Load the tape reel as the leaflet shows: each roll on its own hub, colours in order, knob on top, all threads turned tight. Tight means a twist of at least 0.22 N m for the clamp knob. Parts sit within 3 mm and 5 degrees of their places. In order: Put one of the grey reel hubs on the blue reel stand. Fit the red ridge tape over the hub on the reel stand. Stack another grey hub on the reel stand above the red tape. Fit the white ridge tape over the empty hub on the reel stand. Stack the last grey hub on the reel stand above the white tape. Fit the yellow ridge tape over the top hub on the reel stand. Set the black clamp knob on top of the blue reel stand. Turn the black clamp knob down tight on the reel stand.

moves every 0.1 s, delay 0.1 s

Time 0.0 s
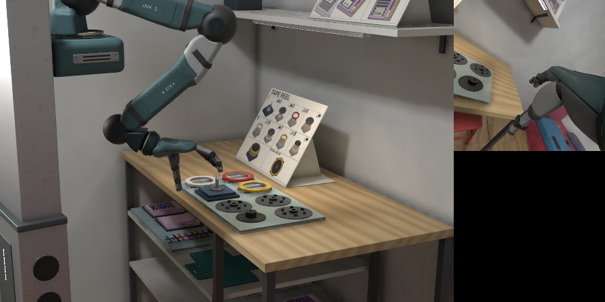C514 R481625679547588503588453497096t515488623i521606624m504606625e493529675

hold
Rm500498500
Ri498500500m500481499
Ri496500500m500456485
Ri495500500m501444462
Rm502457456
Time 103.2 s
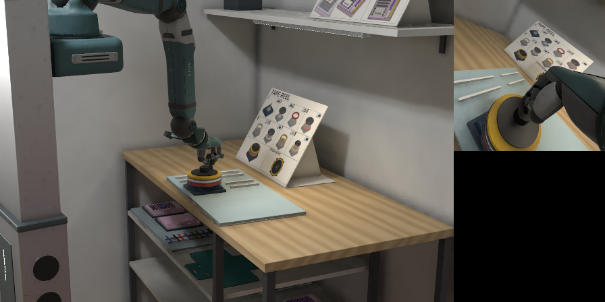C514 R487650791508596528567474570000t521544580i518544622m506544574e459520743

R504516490498501502500i499503502
R503516490498501501500i499500501
R502516490498501501500i499501501
R502516491i500499499
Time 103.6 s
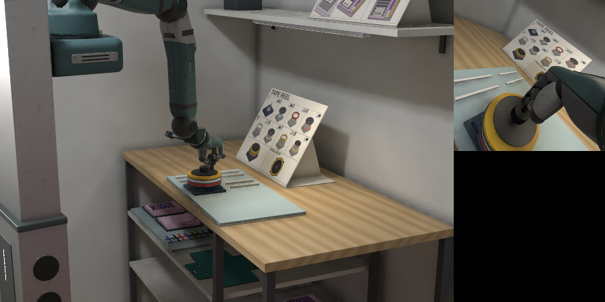C514 R488649790508596528568474569000t521544580i518543623m506544574e460520743

Ri500501500
Ri499500500
R500516491
R500515492i499500500
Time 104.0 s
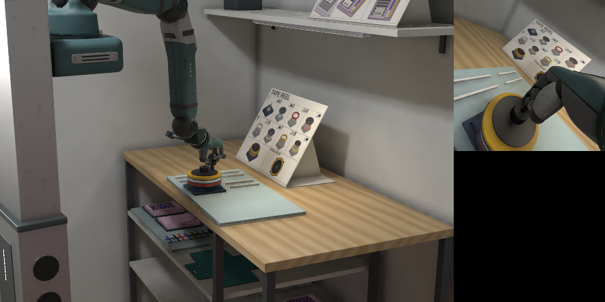C514 R489650790508596529568474568000t521544580i518542622m506544574e460520743

R500508495
R501501499498499501500
R501493501
R500486502
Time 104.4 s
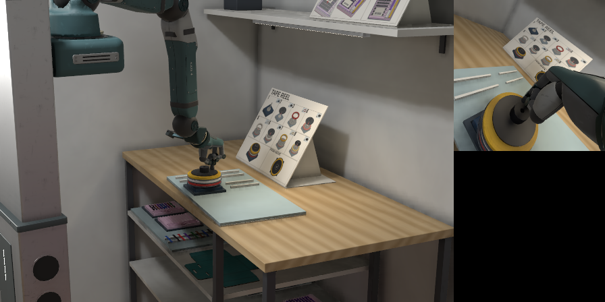C514 R489649790507596527568476569000t521544580i518543622m506544574e460519743

R494483507500498500500i499502501
R488486514500496500500i499503501
R480494522500494500500i499503501
R475500528500493500500i499503501
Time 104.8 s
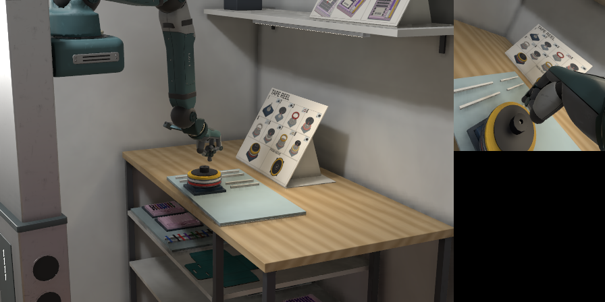C514 R485643794506596527565476572000t521544580i518544623m506544574e459513744

R470503533501492500500i500501501
R468504535502492500500
R467504536502492501500i500501500
R467504536502492501500
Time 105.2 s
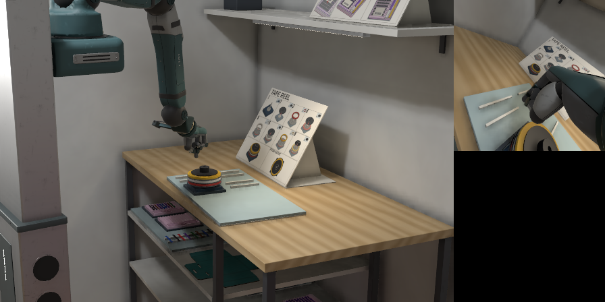C514 R472644808503596529556475579000t521544580i518546624m506544574e450515750

R467505536502492500500
R468508534502493500500i500499500
R473517528501494501500
R480526521501496501500
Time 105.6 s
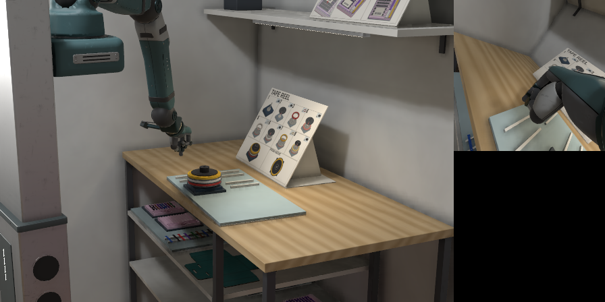C514 R459647823499595531548473584000t521544580i517547624m506544574e440521754

R488531511i500501500
R495531503501499500500
R499527500
R500522499i500500501
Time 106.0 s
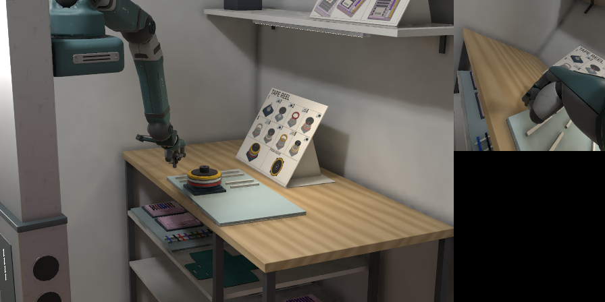C514 R455660827497595531545473585000t521544580i518547624m506544574e436536752

R500517499i500498500
R500512499i500499500
R501506500i500501500
hold
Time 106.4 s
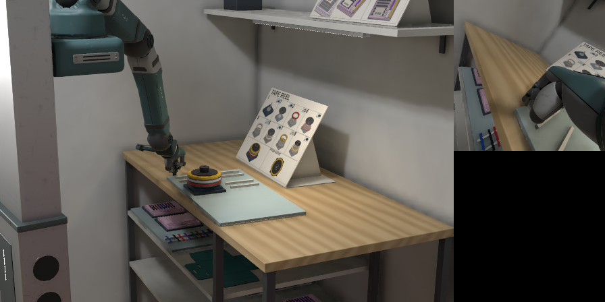C514 R455667827497595532545473585000t521544580i517547624m506544574e434546748

Ri500501500
hold
R500500499
R502500496500501500500i499502501
R504500494
